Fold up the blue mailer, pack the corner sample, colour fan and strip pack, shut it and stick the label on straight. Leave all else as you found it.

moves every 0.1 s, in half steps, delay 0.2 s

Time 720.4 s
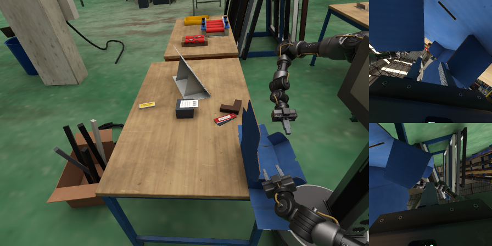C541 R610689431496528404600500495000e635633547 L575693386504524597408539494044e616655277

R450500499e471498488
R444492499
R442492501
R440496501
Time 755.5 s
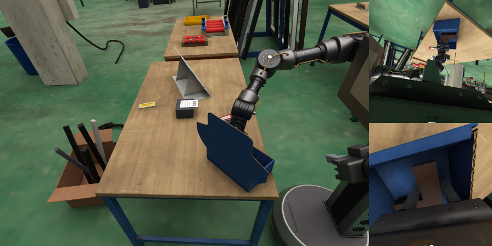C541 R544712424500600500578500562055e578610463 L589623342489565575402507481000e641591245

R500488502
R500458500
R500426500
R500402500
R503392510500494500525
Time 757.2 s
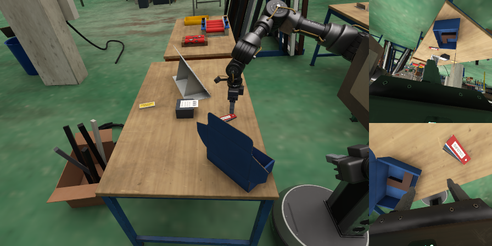C541 R544665463500600500521500598080e588570497 L589623342489565575402507481000e641591245

R497574590500456500500e511564559
R497584586500458500500e511568551
R496594576500458500500e506572538
R498602568500458500500e504578528
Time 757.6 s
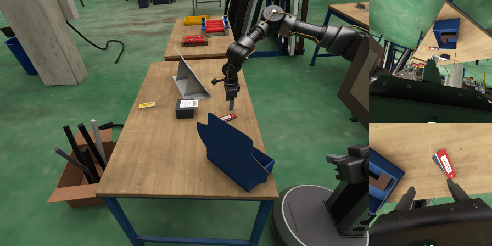C541 R544676482500600500493500600080e591578510 L589623342489565575402507481000e641591245

R497606558500460502500e503578520
R497604548500464502500e503580510
R498600532502476502500e498578500
R499578516500486502500
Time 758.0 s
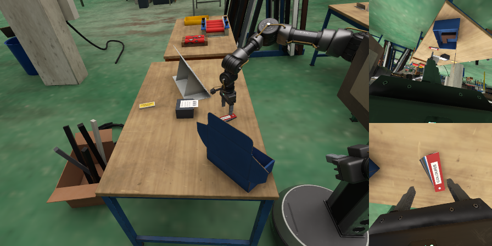C541 R543697495500600500466500594080e592593516 L589623342489565575402506481000e641592245

R500544504
hold
hold
hold
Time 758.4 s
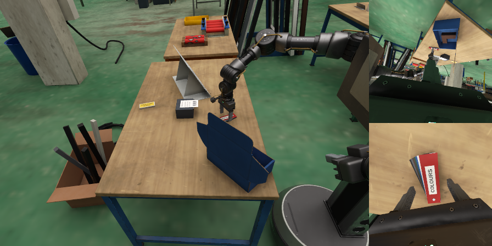C541 R543710498500600500457500590080e592605515 L589623342489565575402507481000e641591245

hold
hold
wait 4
R500506500
R502510500
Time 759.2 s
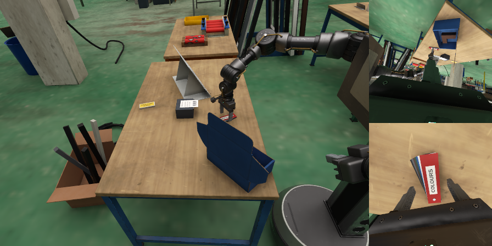C541 R543710498499600500457500590080e592605516 L589623342489565575402507481000e641591245

R502514500
R500512500500498500500
R500512500
R500512500
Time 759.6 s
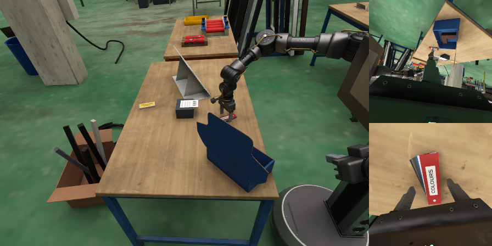C541 R543711498499600500457500590080e592606515 L589623342489565575402507481000e641591245

R502512500
R500512500
R500510500
hold
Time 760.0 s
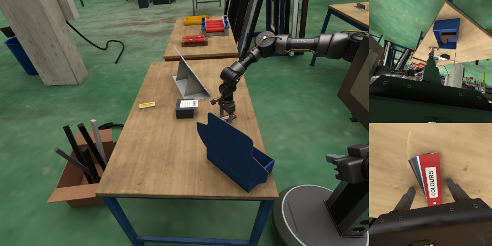C541 R543714498500600500456500590080e591608514 L589623342489565575402507481000e641591245

hold
R500500500500500500460
R500498500500500500460
R500500500500500500460
